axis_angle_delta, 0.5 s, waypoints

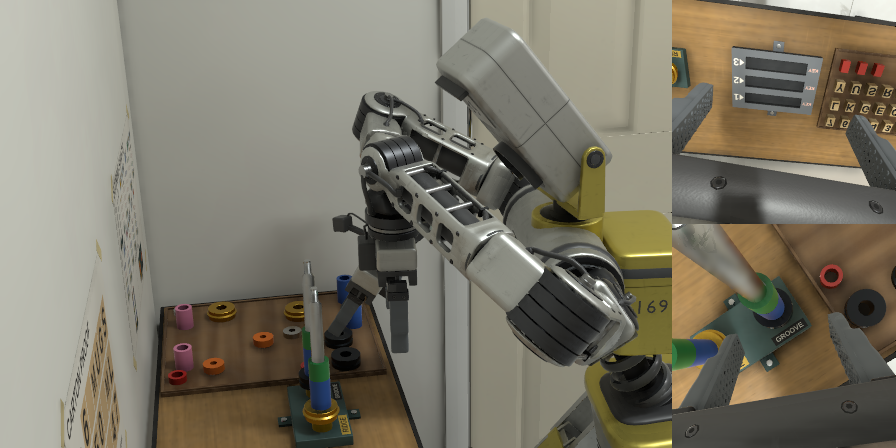R 375 -101 156, 51 -14 -85, -26 -97 0, 70. L 305 245 322, 0 0 -100, 0 100 0, 110. Base. Camera 363 1465 945, 1 -93 -37, -100 1 -5

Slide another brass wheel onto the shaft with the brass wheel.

right position: 4.0 -18.7 -3.4; rotation: 0.06 0.16 -0.99 19.7
left position: 0.0 -0.1 0.0; rotation: 0.87 -0.38 -0.30 0.1
base: 0.0 0.0 0.0
